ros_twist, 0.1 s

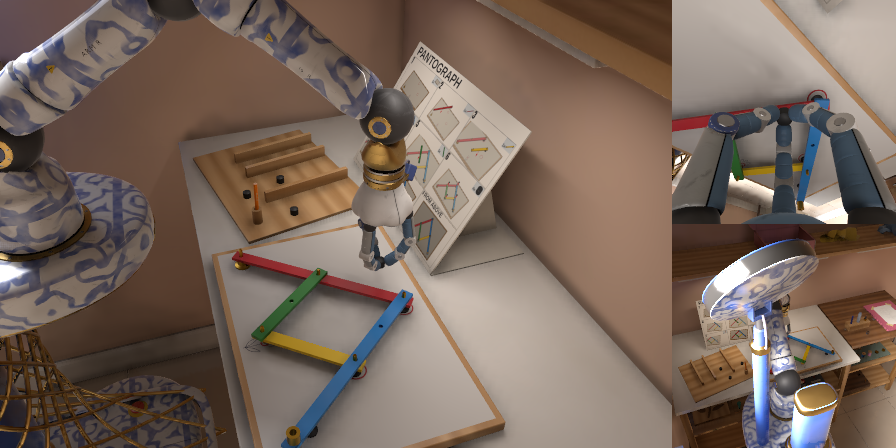R 573 -189 96, -1 0 -100, 19 -98 0, 12, tips 0 -14 146, 12 7 146, -12 7 146. Base. Camera 304 -838 705, 23 76 -61, 95 -30 -2

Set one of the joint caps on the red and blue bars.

twist: {linear: {x: 0.068, y: -0.164, z: -0.012}, angular: {x: -0.02, y: -0.02, z: -0.21}}
gripper: {position: 0.000}
thumb: {thumb_x: 0.000, thumb_y: 0.000, thumb_z: 0.000}
index: {index_x: 0.000, index_y: 0.000, index_z: 0.000}
middle: {middle_x: 0.000, middle_y: 0.000, middle_z: 0.000}
cmd_vel: {linear: {x: 0.000, y: 0.000}, angular: {z: 0.00}}
